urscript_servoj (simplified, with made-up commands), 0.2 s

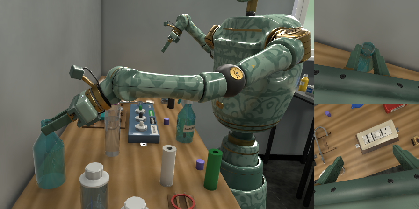R joints -50 47 96 126 -139 119 -30, 230 -595 291, 48 -21 -85, -38 -93 1, 110. L joints 75 19 -36 34 -144 41 -18, 821 311 181, 84 -11 -53, -12 -99 1, 27. Torso joints 316. Base. Camera 748 894 427, -30 -90 -31, -95 30 7
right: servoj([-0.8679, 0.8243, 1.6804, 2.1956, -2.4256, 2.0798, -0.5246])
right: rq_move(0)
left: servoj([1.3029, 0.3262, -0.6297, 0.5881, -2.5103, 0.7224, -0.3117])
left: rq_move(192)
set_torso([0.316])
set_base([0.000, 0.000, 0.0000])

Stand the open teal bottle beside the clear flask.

right: servoj([-0.8693, 0.8258, 1.6845, 2.1966, -2.4250, 2.0825, -0.5242])
left: servoj([1.3749, 0.3299, -0.7748, 0.6980, -2.5881, 0.8240, -0.1164])
left: rq_move(210)
set_base([0.000, 0.000, -0.0007])
